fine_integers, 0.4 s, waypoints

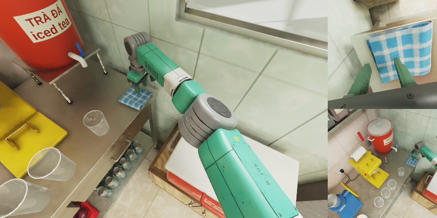R 574 -409 814, 10 0 -100, 0 100 0, 47. Base. Camera 237 -61 1325, 29 -48 -83, -85 -52 0
57374,-40941,81381,-42,30423,8,4680,0,0,0

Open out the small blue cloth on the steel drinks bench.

57164,-40993,79693,-26,30554,-3,4680,-13,1,0
